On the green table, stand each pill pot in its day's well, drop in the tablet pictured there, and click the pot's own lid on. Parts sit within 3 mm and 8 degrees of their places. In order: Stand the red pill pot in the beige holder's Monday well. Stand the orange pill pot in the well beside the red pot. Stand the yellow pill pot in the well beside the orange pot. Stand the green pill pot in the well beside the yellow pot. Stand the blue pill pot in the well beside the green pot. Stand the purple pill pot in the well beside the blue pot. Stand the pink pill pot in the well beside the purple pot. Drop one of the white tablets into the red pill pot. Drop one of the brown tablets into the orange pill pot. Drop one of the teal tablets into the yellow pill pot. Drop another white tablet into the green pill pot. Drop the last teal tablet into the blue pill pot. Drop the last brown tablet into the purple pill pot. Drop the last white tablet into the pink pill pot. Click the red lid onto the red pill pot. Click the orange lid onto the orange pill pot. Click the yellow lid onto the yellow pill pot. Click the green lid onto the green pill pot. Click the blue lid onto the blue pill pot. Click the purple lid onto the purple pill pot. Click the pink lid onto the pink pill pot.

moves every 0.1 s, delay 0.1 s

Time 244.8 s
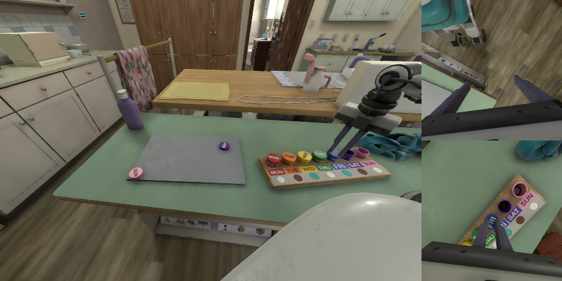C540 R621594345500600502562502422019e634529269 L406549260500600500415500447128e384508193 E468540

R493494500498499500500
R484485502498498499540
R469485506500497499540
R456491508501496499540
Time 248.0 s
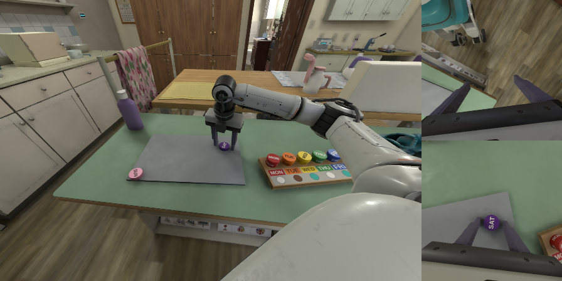C540 R518604363508598518592500461065e584550329 L406549260500600500415500447128e384508193 E468540

hold
R500500500500500500473
hold
hold
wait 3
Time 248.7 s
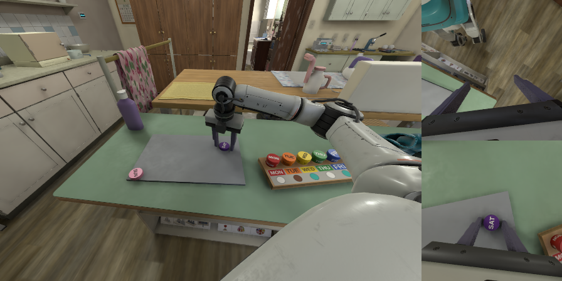C540 R518604363508598518592500461045e584550329 L406549260500600500415500447128e384508193 E468540

hold
hold
R503487500
R509473499
R523468496500501500500
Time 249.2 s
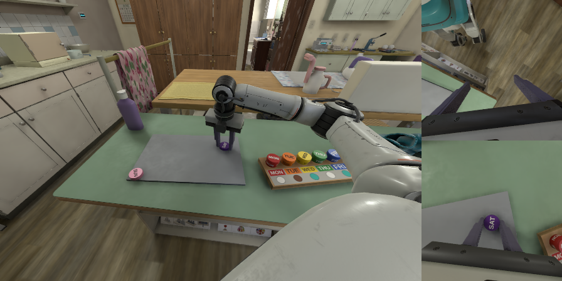C540 R519600363507598518592500461045e586548329 L406549260500600500415500447128e384508193 E468540

R537471494500503500500
R548479494499505500500
R553488493499506499500
R554495492500506499500
